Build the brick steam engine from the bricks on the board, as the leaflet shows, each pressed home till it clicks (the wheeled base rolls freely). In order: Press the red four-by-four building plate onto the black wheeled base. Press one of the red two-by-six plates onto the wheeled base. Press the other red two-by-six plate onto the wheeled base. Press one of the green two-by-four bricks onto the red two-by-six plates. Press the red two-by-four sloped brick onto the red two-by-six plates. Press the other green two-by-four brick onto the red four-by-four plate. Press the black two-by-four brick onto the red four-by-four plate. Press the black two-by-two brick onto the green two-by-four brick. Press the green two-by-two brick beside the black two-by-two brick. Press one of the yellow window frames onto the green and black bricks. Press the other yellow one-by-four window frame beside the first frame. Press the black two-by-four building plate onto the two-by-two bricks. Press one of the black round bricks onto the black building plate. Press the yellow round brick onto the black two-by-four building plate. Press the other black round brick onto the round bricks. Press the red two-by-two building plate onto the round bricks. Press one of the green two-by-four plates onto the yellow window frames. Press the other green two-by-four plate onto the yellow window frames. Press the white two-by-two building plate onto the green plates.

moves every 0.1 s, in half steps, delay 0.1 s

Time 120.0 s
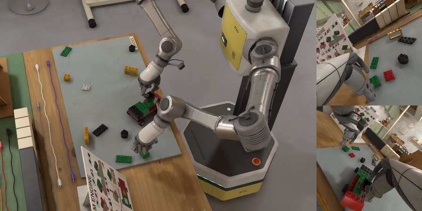C549 R507856571499600499422499437006t517535622i518565624m507548568r488547560e492769663 L502868509500600500580500560022t515476622i517423624m507453580r489456571e591786474

R511508502t500508497
R504502502502500499500t500508497
Rt500508497
Rt500507498
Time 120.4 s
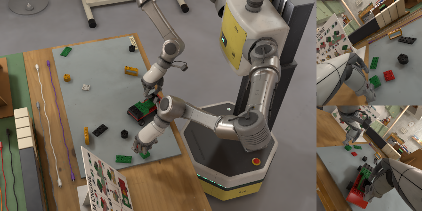C549 R509857572500600500422500438006t517535622i518565624m507548568r488547560e492771661 L502868509500600500580500560022t515476622i517423624m507453580r489456571e591786474

R502498503499500503500t500507498 L501504502t501497500i501504500
R504500502500498507500t500507498 L500516500t501495500i501505500
R504504502500498507500t500508497 L500522500t501495500i501505500e489508502
R504504502t500508497 L500520500t501495500i501505500
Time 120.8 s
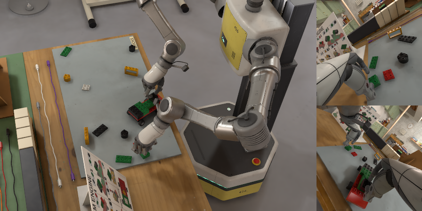C549 R509858572497600500422498437006t517535622i518565624m507548568r488547560e492771660 L502870508500600500580500560016t516472622i518427624m507453580r489456571e590787474

R502504503501500502500t500508497 L501514502t501495500i500505500
R501504502t500507498 L502510503t501495500i500505500
R501502502t500508497 L502506503t501495500i500505500
Rt500508497 Lt501495500i501505500
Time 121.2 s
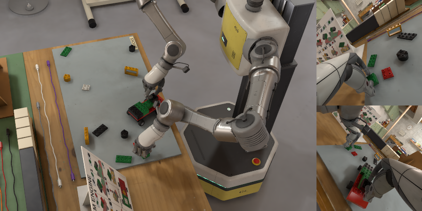C549 R509858572495600501422497437006t517535622i518565624m507548568r488547560e492771659 L502873508500600500580500560007t517466622i518433624m507453580r489456571e589789475

Rt500508497 L501500502t501495500i501505500
Rt500508497 Lt500498499i500502499
Rt500508497 Lt501495498i501505497m500500498r500500498
R501502502t500508498 Lt501492497i502508496m500500496r500500497
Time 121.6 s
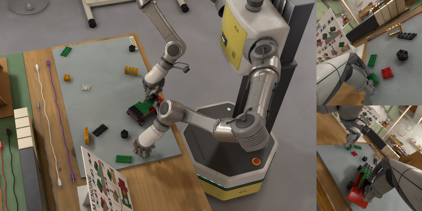C549 R509858572495600501422497437006t517534622i518565624m507548568r488547560e492772659 L502874508500600500580500560005t517465623i518434624m507453580r489456571e589789475

Rt500508498 Lt501494498i501506498r500500497
Rt500508498 Li501506497m500500497r500500497
Rt500508497 Li500505498m500500497r500500497
R502498503t500508497 Lt500496499i500504499m500500497r500500497
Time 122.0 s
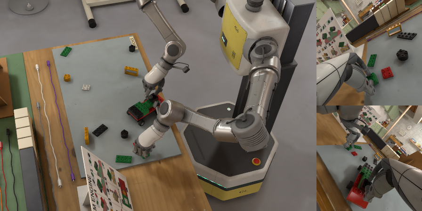C549 R509858572496600501422497437006t517534622i518565624m507548568r488547560e492772659 L502874508500600500580500560005t517465623i519434624m507453575r489456567e589789475

R501494502t500508498 Li500504498m500500497r500499497
R500494500t500508497 Lt501495498i501505498m500499497
R499496498t500508497 Lt501494498r500499498
Rt500508497 Lm500499498r500499498
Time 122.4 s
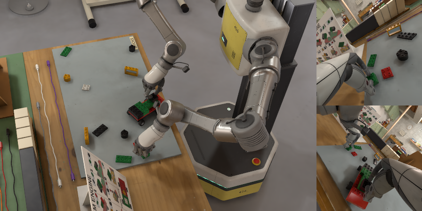C549 R509858571496600501422497437006t517535622i518565624m507548568r488547560e492771659 L502874508500600500580500560006t517465622i518434624m507452571r489455564e589789475

R501500502t499508498 Lt501496499i501503499m500500499r500499499
R501502502t499508498 Lm500500501r500500501
Rt499508498
R499502503t499508497
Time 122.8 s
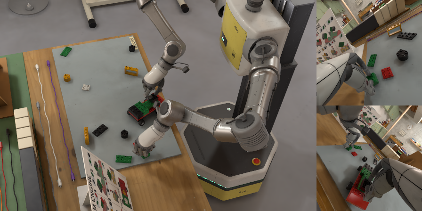C549 R509858571496600501422497437006t517535623i518565624m507548568r488547560e492772659 L502874508500600500580500560006t517465623i519434624m507452571r489455563e589789475

Rt499508497 Lt501495498i500504498
R502502503t499508497i502492496 Lt501496499
Rt499508498 Lm500500501
Rt499508498
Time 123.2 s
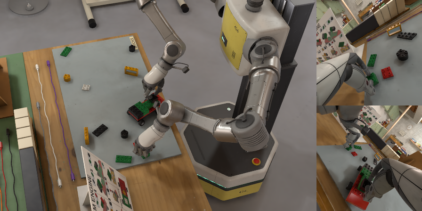C549 R509858571496600501422497437006t517535622i519565624m507548568r488547560e492772659 L502874508500600500580500560006t517465622i518434624m507452571r489455563e589789475

Rt499508497
Rt499508497
R501500502t499508497
R501498502t499508498
